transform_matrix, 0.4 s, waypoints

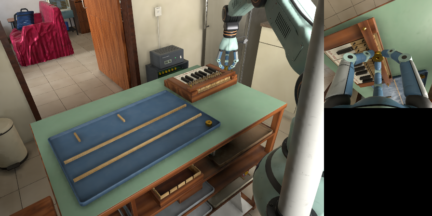R 554 -327 941, -1 0 -100, -66 75 1, 21, tips 0 -18 146, 16 9 146, -17 10 146. Base. Camera -159 542 1415, 70 -46 -55, -57 -82 -5
matrix: -0.753 -0.658 -0.005 0.554 -0.658 0.753 0.004 -0.327 0.001 0.006 -1.000 0.941; gripper: 0.021; thumb: 0.000 -0.018 0.146; index: 0.016 0.009 0.146; middle: -0.017 0.010 0.146
base: 0.000 0.000 0.000

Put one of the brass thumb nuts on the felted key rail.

matrix: -0.723 -0.691 0.003 0.570 -0.691 0.723 0.002 -0.392 -0.004 -0.001 -1.000 0.928; gripper: 0.006; thumb: 0.000 -0.001 0.138; index: -0.004 -0.003 0.134; middle: 0.002 -0.002 0.134
